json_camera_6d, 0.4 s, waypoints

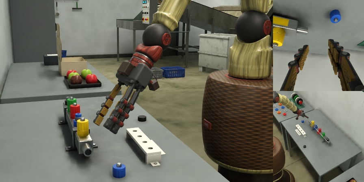R -81 80 893, -50 84 -22, 63 18 -75, 52. Camera 1242, 0 -97 -23
{"arm": {"position": [-0.081, 0.080, 0.893], "rotation": [0.591, 0.519, 0.618, 0.633, 0.177, -0.754], "gripper": 0.052}}

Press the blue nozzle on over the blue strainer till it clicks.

{"arm": {"position": [-0.045, 0.146, 0.865], "rotation": [0.553, 0.515, 0.655, 0.688, 0.160, -0.708], "gripper": 0.052}}
